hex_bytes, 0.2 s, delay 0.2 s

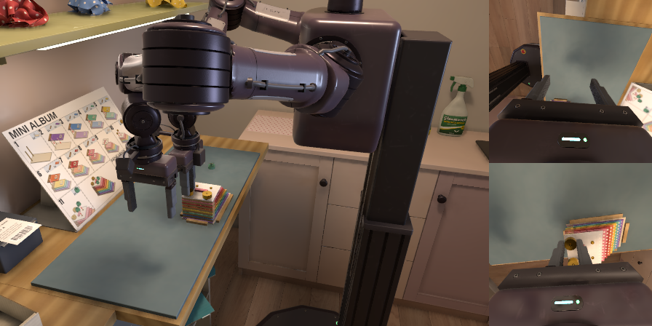R -138 507 844, 0 100 0, 29 0 96, 24. L -188 448 659, 0 100 0, -97 0 25, 80. Base. Camera 615, 1 46 89, 100 -2 0

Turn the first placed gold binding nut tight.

7FA7FD8047F97EDD13D44800800800800800800466800800800
